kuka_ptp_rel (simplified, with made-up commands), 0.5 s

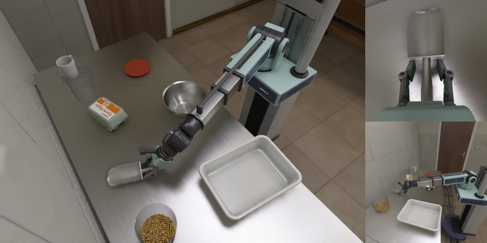R joints -17 85 85 141 -28 -56 -132, 840 141 24, 59 -23 -77, -37 -93 0, 50. Torso joints 685. Base. Camera 992 629 990, -35 -50 -79, -82 58 0

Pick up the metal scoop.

PTP_REL {A1 0.02, A2 -0.05, A3 0.4, A4 0.3, A5 -0.06, A6 0.05, A7 0.03}
GRIP(0.2)
